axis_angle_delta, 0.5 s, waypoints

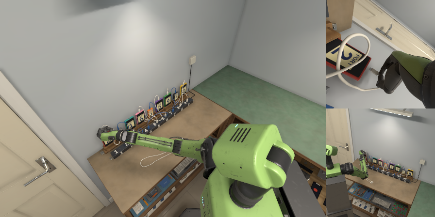R 680 -462 213, 67 -74 -3, 74 67 4, 0, tips 17 38 107, 19 52 109, 7 45 62, -10 44 55. Base. Camera 243 162 1041, 5 -70 -72, -100 -5 -3

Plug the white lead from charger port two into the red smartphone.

position: -0.4 -0.2 -0.2; rotation: 0.36 0.68 0.63 0.1; thumb: 0.2 1.2 -0.7; index: 0.3 -1.1 -0.8; middle: 0.0 0.0 0.0; ring: 0.0 0.0 0.0
base: 0.0 0.0 0.0
